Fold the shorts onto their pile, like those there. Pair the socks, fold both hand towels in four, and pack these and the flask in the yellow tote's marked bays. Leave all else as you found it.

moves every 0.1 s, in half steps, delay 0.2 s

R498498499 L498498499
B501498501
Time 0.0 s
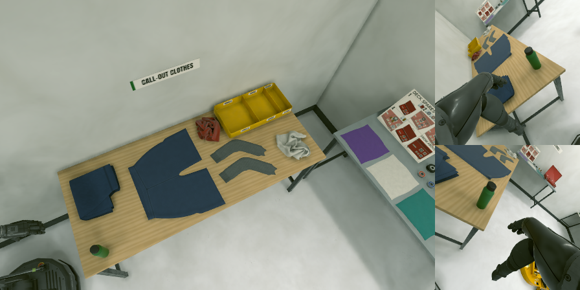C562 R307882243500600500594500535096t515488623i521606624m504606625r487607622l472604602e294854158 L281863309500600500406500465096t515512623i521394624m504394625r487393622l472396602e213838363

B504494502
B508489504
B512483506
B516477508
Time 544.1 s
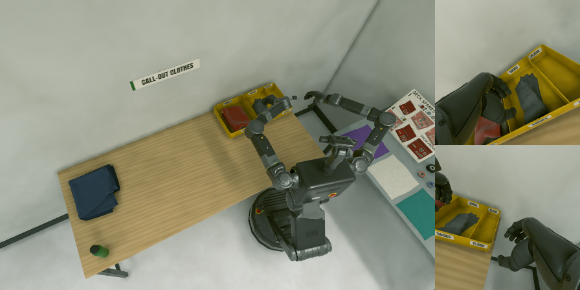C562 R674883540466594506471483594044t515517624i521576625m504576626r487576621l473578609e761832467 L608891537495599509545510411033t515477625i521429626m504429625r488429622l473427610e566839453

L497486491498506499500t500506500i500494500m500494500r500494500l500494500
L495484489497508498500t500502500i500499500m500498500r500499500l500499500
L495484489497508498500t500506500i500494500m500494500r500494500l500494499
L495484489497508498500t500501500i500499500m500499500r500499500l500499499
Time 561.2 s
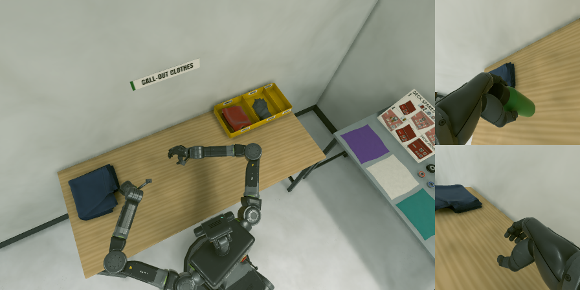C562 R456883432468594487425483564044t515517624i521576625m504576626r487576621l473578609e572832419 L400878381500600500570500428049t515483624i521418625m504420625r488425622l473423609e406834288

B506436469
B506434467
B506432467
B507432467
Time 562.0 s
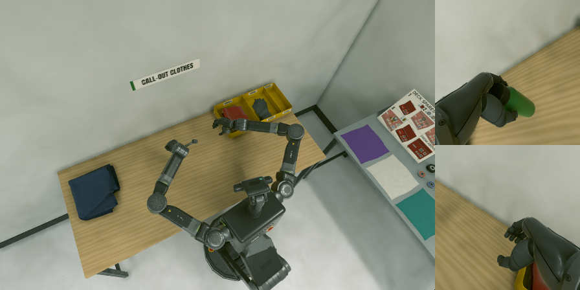C562 R530883487466594494440483578044t515517624i521576625m504576626r487576621l473578609e637832449 L465879449500600500553500415049t515483624i521418625m504420625r488425622l473423609e448834354

B506433467
B507434467
B507434468
B506436469
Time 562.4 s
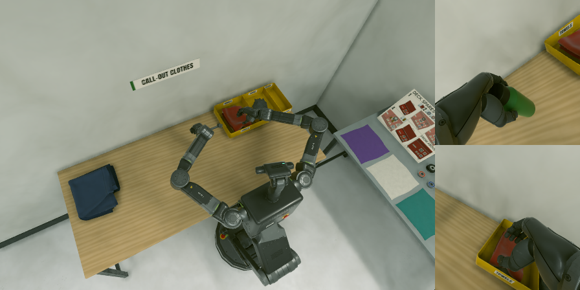C562 R565883506465594497448483583044t515517624i521576625m504576626r487576621l473578609e672832459 L497878474500600500545500411049t515483624i521418625m504420625r488425622l473423609e474834384

B506437469
B506440470
B506441471
B505445473
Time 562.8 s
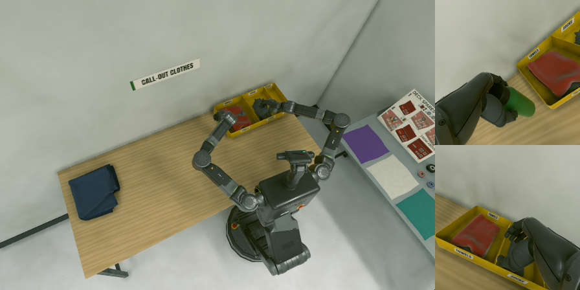C562 R608883524465594501457483589044t515517624i521576625m504576626r487576621l473578609e705832465 L537878499500600500535500406049t515483624i521418625m504420625r488425622l473423609e502834409

B505448474
B505451476
B505454477
B504458479
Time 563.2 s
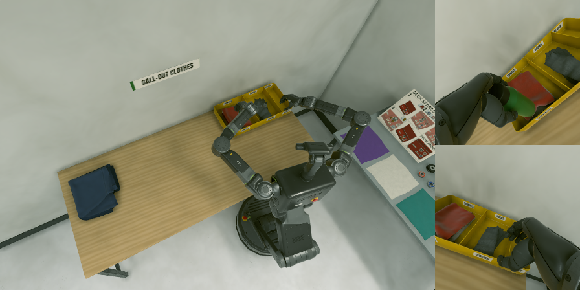C562 R638883533465594503463483591044t515517624i521576625m504576626r487576621l473578609e734832468 L565878514500600500529500404049t515483624i521418625m504420625r488425622l473423609e526834428

B504461481
B504465483
B504469484
B503473487
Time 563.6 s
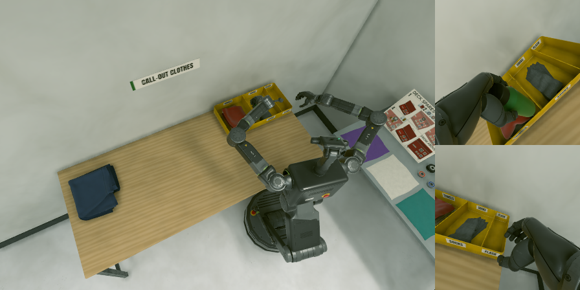C562 R664883539465594506469483594044t515517624i521576625m504576626r487576621l473578609e755832469 L590878525500600500523500403049t515483624i521418625m504420625r488425622l473423609e545834441

B502477489
B502481491
Lt502462488 B502486493
B501490495
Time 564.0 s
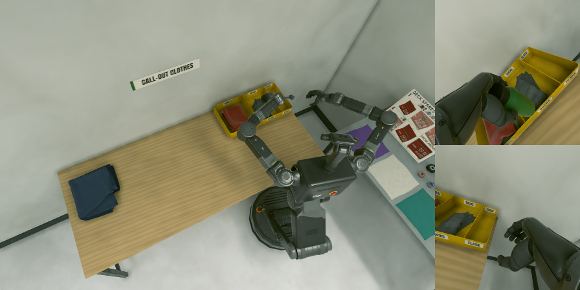C562 R682883543466594507473483595044t515517624i521576625m504576626r487576621l473578609e768832468 L608878531500600500518500402049t515483624i521418625m504420625r488425622l473423609e557834448

hold
hold
hold
hold
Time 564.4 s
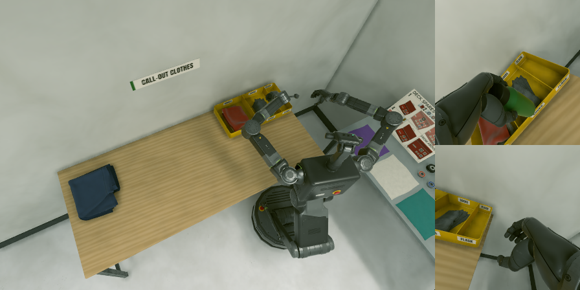C562 R686883543466594507474483595044t515517624i521576625m504576626r487576621l473578609e771832468 L612878532500600500518500402049t515483624i521418625m504419625r488425622l473423609e560834450

hold
hold
R502498497 L505494503
R505496496 L508494510500502500500
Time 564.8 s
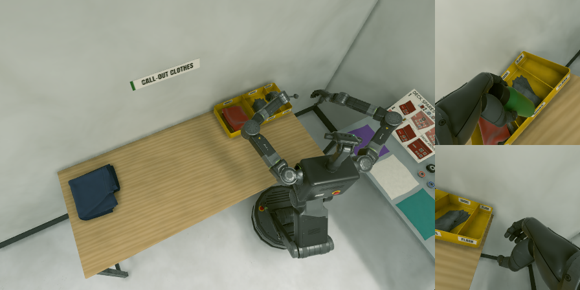C562 R686883543466594507474483595044t515517624i521576625m504576626r487576621l473578609e771832468 L611878532500600500518500402049t515483624i521418625m504419625r488425622l473423609e560834450

R511496495 L513496516
R513496494 L517496521500502500500
R516498494 L522494524500504500500
R519498493 L523494527503504499500
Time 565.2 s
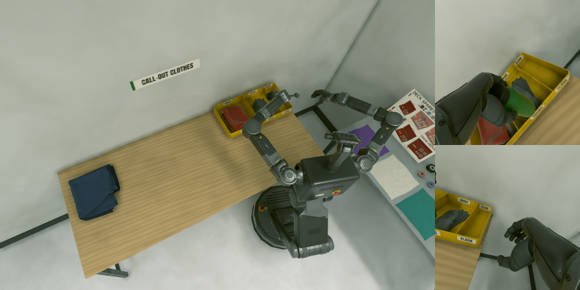C562 R687883543466594507474483595044t515517624i521576625m504576626r487576621l473578609e772833467 L613878535500600500517500401049t514483624i521418625m504419625r488425622l473423609e564834453

R519498493 L523494530503504499500
R516496494 L523494530500504500500
R516496494 L523494530500504500500
R516496494 L524496528
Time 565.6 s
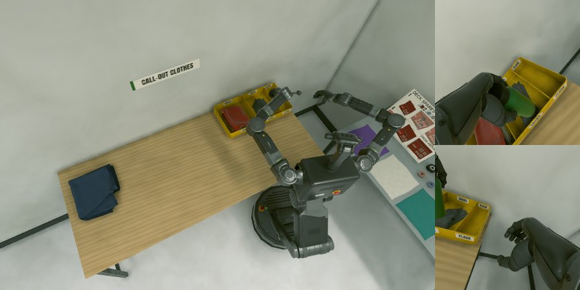C562 R691883542466594507474483595044t515517624i521576625m504576626r487576621l473578609e775834465 L618878542500600500514500401049t514483624i521418625m504419625r488425622l473423609e571835457

R517496492 L524496528501504498500
R517496492 L522496529
R516498494 L522494529502504501500
R516498494 L523494530502504501500
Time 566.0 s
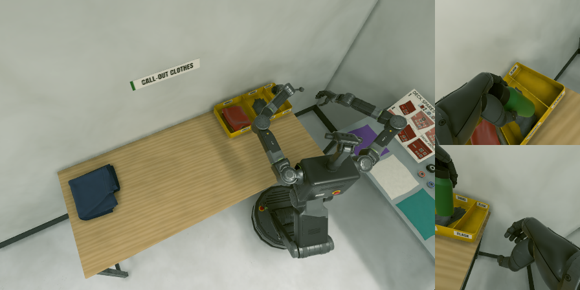C562 R695883542466594507474483595044t515517624i521576625m504576626r487576621l473578609e778835462 L624878549500600499511499401049t514483624i521418625m504419625r488425622l473423609e579836462

R517498492 L525496531502504501500
R517496492 L526496534501504498500t504462488
R518496491 L526496537501506498500
R518498491 L526498537
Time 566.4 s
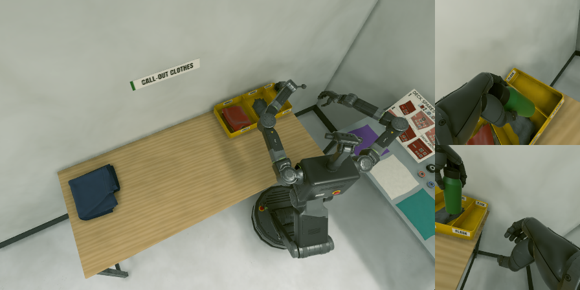C562 R700883541466594507474483595044t515517624i521576625m504576626r487576621l473578609e780836460 L630878557500600500508500400049t515483624i521418625m504419625r488425622l473423609e589838465

R516498491 L524500533502504501500
R514496493 L522500529502504501500
R511496495 L516502523502504501500
R508498496 L513504516503504499500
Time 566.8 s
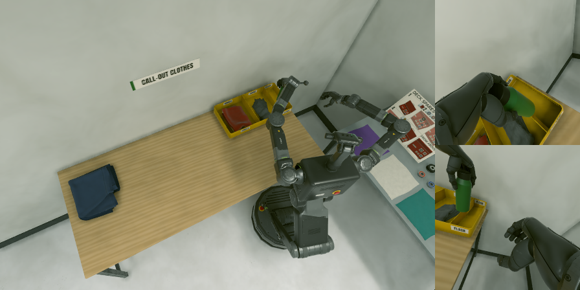C562 R703883539466594507474483595044t515517624i521576625m504576626r487576621l473578609e783837457 L635879565500600499504499400049t515483624i521418625m504419625r488425622l473423609e604840468

R505498496 L509512508
L503520502
R499496497 L500522500500500500500
L499518497
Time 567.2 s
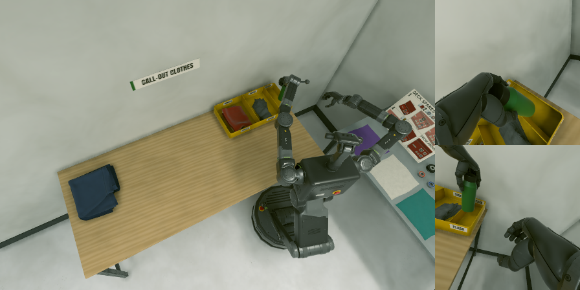C562 R705883539466594507474483595044t515517624i521576625m504576626r487576621l473578609e783838456 L638882568500600500502500400049t515483624i521418625m504419625r488425622l473423609e613843469

L501508496
hold
hold
hold
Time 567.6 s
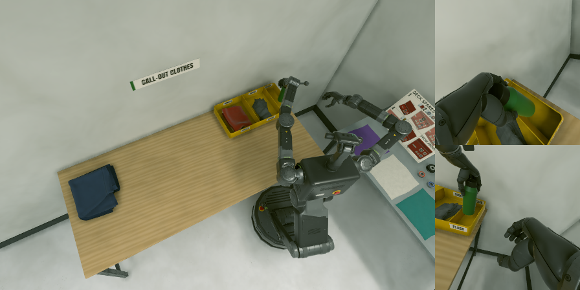C562 R705883539466594507474483595044t515517624i521576625m504576626r487576621l473578609e784838456 L638886568500600500502500400049t515483624i521418625m504419625r488425622l473423609e614844469

hold
R498498496 L496494492
R496496495
Re496492502 L496494492
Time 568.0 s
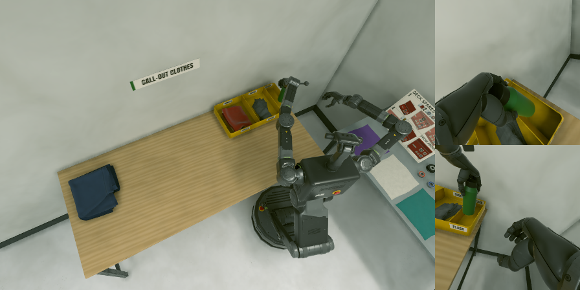C562 R705883539466594507474483595044t515517624i521576625m504576626r487576621l473578609e784838456 L638886568500600500502500400049t515483624i521418625m504419625r488425622l473423609e613844469

hold
hold
hold
L499498494
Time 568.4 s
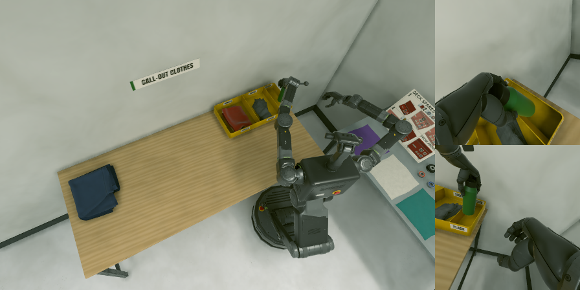C562 R705882539466594507474483595044t515517624i521576625m504576626r487576621l473578609e783837456 L638886568500600500502500400049t515483624i521418625m504419625r488425622l473423609e612844469

L499502494
L498508496
L496512495
L497514493
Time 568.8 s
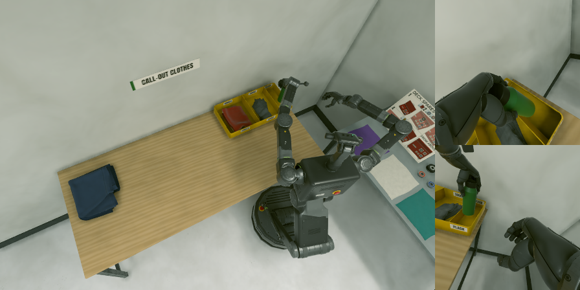C562 R705882539466594507474483595044t515517624i521576625m504576626r487576621l473578609e783837456 L638887568500600500502500400049t515483624i521418625m504419625r488425622l473423609e612845469

L497514493
L497516493
L498516496
L498516496
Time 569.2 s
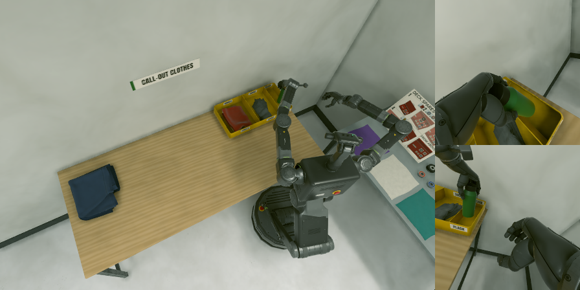C562 R705882539466594507474483595044t515517624i521576625m504576626r487576621l473578609e783837456 L638891568500600500502500400049t515483624i521418625m504419625r488425622l473423609e610847469

L499516494
L499516494
L499516494
L498516496
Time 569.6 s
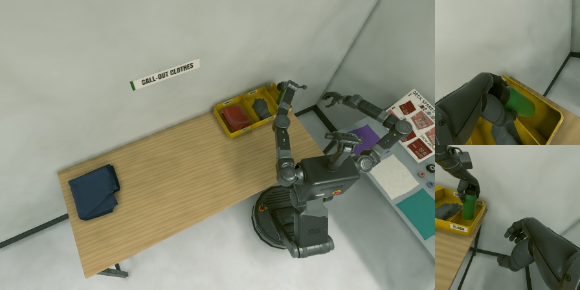C562 R705883539466594507474483595044t515517624i521576625m504576626r487576621l473578609e783837456 L638896568500600500502500400049t515483624i521418625m504419625r488425622l473423609e609850469

L498518496
L498516496
L499516494
L497514493e502504501
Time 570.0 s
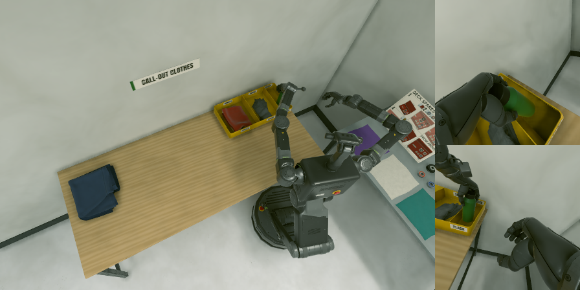C562 R705882539466594507474483595044t515517624i521576625m504576626r487576621l473578609e783837456 L638901568500600500502500400049t515483624i521418625m504419625r488425622l473423609e609852469

L499512494e506502499
L498506496e507504500
L498506496e507506500
hold
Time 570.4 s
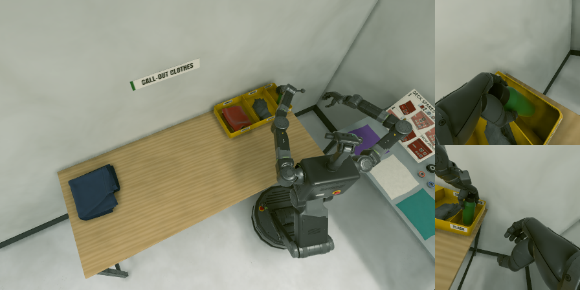C562 R705882539466594507474483595044t515517624i521576625m504576626r487576621l473578609e783837456 L638905568500600500502500400049t515483624i521418625m504419625r488425622l473423609e609853469

hold
hold
hold
hold
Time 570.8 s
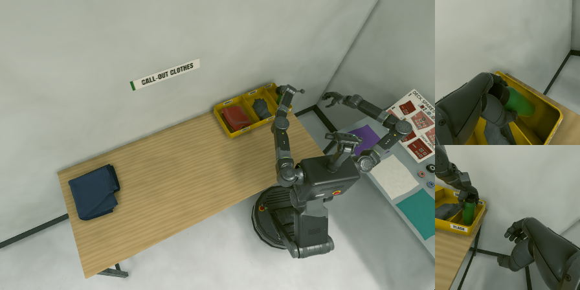C562 R705882539466594507474483595044t515517624i521576625m504576626r487576621l473578609e783837456 L638905568500600500502500400049t515483624i521418625m504420625r488425622l473423609e609854469

hold
Lt504465490i498522496m501513497
L499498497t504472493i498518497m501511498
L499500497t503480497i499513499m501508499
Lt500493499i500504500m500503500
L499498494t499500500i501499500m500499500r500499500l500499500
Lt499500500i501498500m500498500r500498500l500498500
